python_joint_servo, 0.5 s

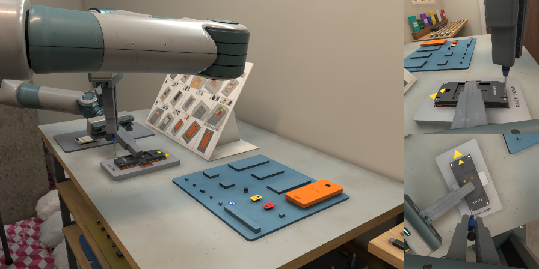R joints 83 43 -81 130 -91 97 -34, 461 -176 116, 0 0 -100, -86 -52 0, 13. L joints 61 16 -85 88 125 -37 109, 505 -216 40, -27 -90 -33, -96 29 0, 0. Torso joints 708. Base. Camera -183 -811 402, 82 47 -33, 50 -87 0
right.servo_j([1.452, 0.749, -1.412, 2.271, -1.592, 1.685, -0.599])
right.gripper.move(0.013)
left.servo_j([1.062, 0.280, -1.488, 1.534, 2.186, -0.647, 1.901])
left.gripper.move(0.000)
torso.move(0.708)
base.move(0.000, 0.000, 0.000)

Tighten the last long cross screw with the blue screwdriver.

right.servo_j([1.460, 0.756, -1.422, 2.274, -1.590, 1.676, -1.853])
right.gripper.move(0.000)
